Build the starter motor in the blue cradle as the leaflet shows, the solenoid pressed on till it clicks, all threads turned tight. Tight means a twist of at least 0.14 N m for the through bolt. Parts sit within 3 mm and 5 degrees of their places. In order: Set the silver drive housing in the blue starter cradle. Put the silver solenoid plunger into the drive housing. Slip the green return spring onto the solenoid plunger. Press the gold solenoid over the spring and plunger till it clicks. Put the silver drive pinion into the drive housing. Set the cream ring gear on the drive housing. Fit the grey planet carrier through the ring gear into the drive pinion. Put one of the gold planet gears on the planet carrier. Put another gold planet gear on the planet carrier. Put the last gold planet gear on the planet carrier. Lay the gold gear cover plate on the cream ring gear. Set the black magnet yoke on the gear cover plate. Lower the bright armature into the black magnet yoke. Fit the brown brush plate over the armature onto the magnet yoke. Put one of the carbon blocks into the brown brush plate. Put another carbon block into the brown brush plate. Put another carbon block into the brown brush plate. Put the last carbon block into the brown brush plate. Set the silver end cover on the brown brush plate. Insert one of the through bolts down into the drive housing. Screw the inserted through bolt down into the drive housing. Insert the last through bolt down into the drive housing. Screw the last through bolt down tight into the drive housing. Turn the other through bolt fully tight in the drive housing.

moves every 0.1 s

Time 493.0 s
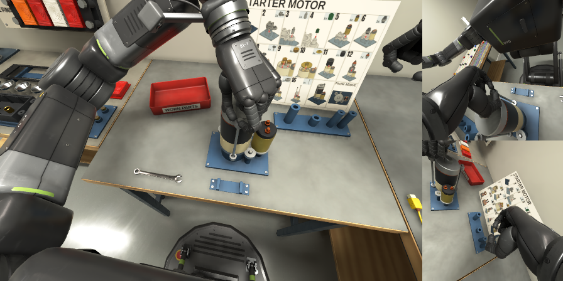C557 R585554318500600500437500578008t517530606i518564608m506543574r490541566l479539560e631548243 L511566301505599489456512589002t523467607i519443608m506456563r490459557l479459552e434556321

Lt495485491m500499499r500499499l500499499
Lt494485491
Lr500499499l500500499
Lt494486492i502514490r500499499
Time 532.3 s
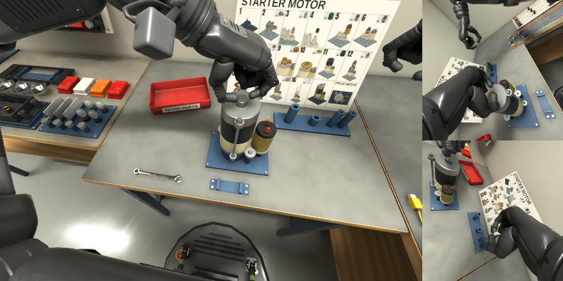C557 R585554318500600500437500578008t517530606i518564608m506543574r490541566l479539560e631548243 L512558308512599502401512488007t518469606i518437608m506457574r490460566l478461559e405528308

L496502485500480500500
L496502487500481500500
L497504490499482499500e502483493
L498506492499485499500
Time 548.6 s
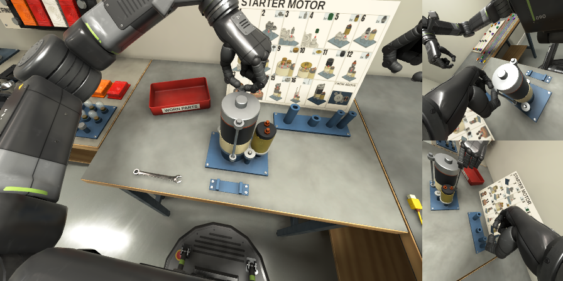C557 R585554318500600500437500578008t517530606i518564608m506543574r490541566l479539560e631548243 L515566325509599492423512563001t522465605i518441607m507457563r491459556l478459551e428549320

L499488498t501503501i499497500
L499487500t499503501i499496500m500500502r500500502l501500501
L499492500t498503501m500500506r499501503l501500503
Lt497502501m500501507r499501507l500501503
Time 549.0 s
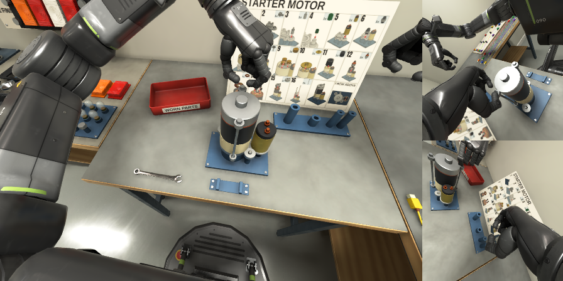C557 R585554318500600500437500578008t517530606i518564608m506543574r490541566l479539560e631548243 L515562325509599492423512563006t521468605i518437607m507457565r491459558l478459552e429548320

Lt497502501m499501507l500501506
Lt497501501m499500505
L498498499m500499504r500500502
L495493500500496500500m500499502r500500502l500500502
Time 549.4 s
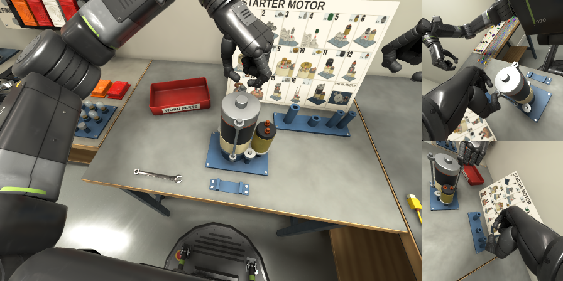C557 R585554318500600500437500578008t517530606i518564608m506543574r490541566l479539560e631548243 L515562325509599492423512563008t518470606i518436607m506457573r490460563l478460558e429548320

L489488502500492501500m500499502r500500502
L477488505500487501500r500500502l501500501
L469492506500485501500e467495491
L476496505501489501500
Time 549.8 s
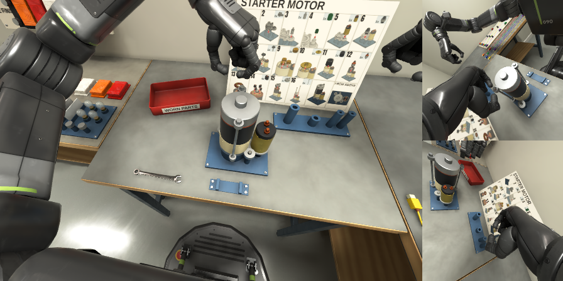C557 R585554318500600500437500578008t517530606i518564608m506543574r490541566l479539560e631548243 L507558327509599494414511550008t518470607i518436607m506456574r490460566l479461559e419546318

hold
hold
hold
hold
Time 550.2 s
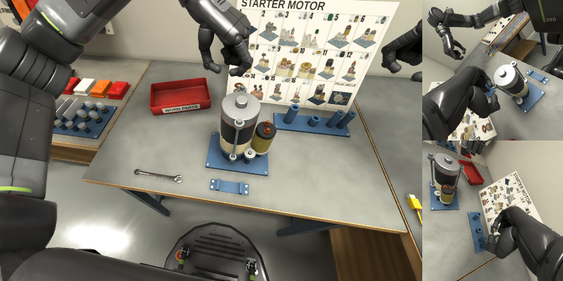C557 R585554318500600500437500578008t517530606i518564608m506543574r490541566l479539560e631548243 L505558328509599495412510546008t518470607i518436607m506456574r490460566l479460559e417545317

hold
L483497502500492501500t500503500i500497500
L468495507500484501500t499508500i499492500
L459494509500480501500t498513501i498487500
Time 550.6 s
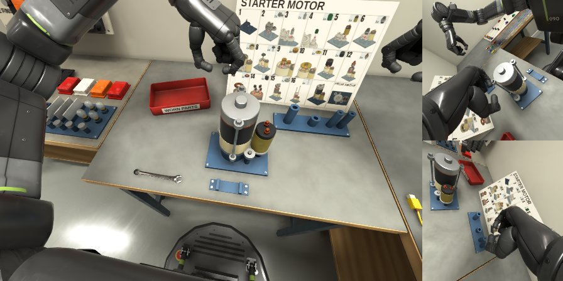C557 R585554318500600500437500578008t517530606i518564608m506543574r490541566l479539560e631548243 L499557329508600495407509537013t517473607i518433607m506456574r490460566l479460559e411545314

L459494509500480502500t497516507i498484507
L460494509500481502500t497516513i498485514e466494480
L462494509500481502500t498512512
L462494509500481502500t498507508i500494507
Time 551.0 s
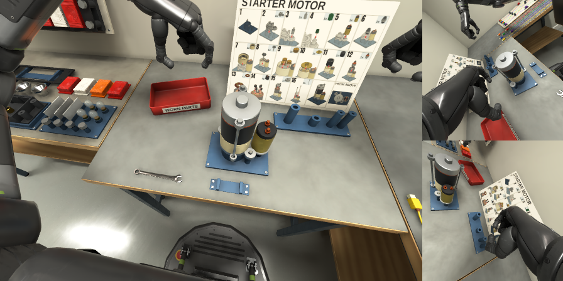C557 R585554318500600500437500578008t517530606i518564608m506543574r490541566l479539560e631548243 L483555333507600497401507510041t514492618i515414620m506456574r490460566l479460559e396543306

L461494509500481503500t500502503
L460494509500481503500t500501501
L461495509500481502500t502500500
L461495509501480502500
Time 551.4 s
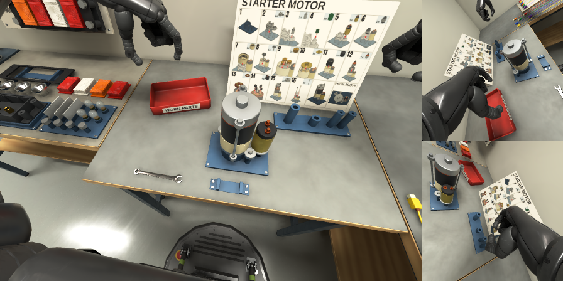C557 R585554318500600500437500578008t517530606i518564608m506543574r490541566l479539560e632548243 L469553337504600499401504486045t514494621i515412622m506456574r490460566l479460559e386543297

L462494509501480502500e481497479
L464494509500482503500e483496480
L468497508500484502500
L477503505500487502500
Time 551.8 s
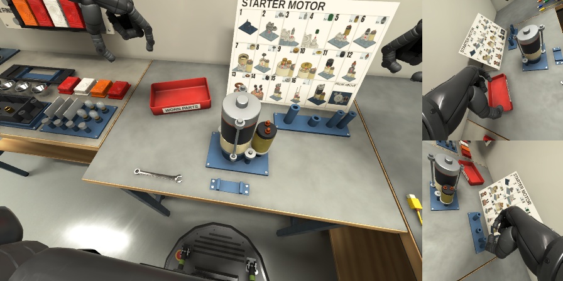C557 R585554318500600500437500578008t517530606i518564608m506543574r490541566l479539560e632548244 L452552342501600500410501457045t515494621i515412622m506456574r490460566l479460559e379543290

L487507502500491501500
L496506500500496501500
L499502499
hold
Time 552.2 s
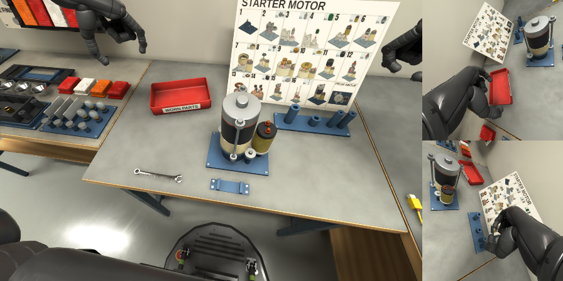C557 R585554318500600500437500578008t517530606i518564608m506543574r490541566l479539560e632548244 L449554342500600500413500450045t515494621i515412622m506456574r490460566l479460559e377543287

hold
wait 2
L501499499
hold
L501499499
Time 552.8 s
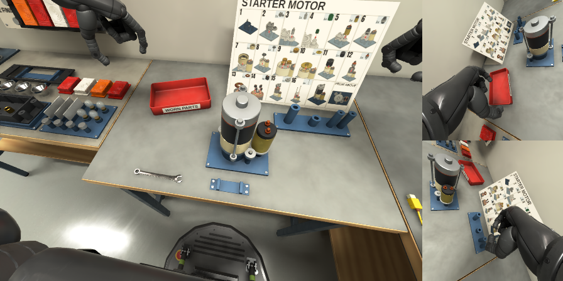C557 R585554318500600500437500578008t517530606i518564608m506543574r490541566l479539560e632548244 L449554342500600500413500450045t515494621i515412622m506456574r490460566l479460559e377543287

hold
hold
hold
hold
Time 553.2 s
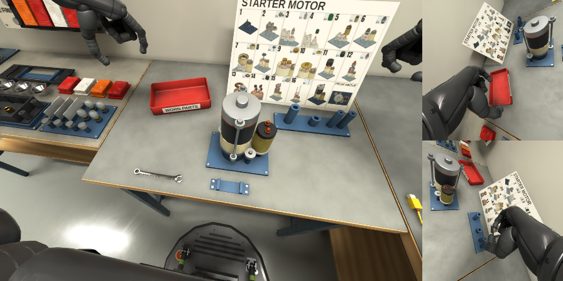C557 R585554318500600500437500578008t517530606i518564608m506543574r490541566l479539560e632548244 L449554342500600500413500450045t515494621i515412622m506456574r490460566l479460559e377543287

hold
hold
hold
hold
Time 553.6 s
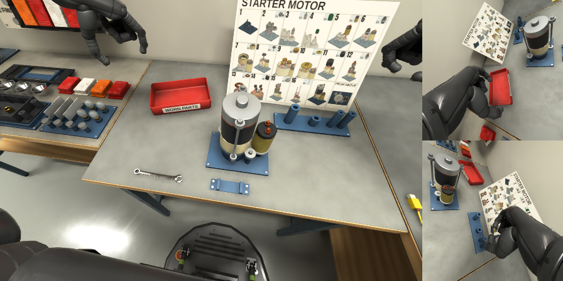C557 R585554318500600500437500578008t517530606i518564608m506543574r490541566l479539560e632548244 L449554342500600500413500450045t515494621i515412622m506456575r490460566l479460559e377543287

done
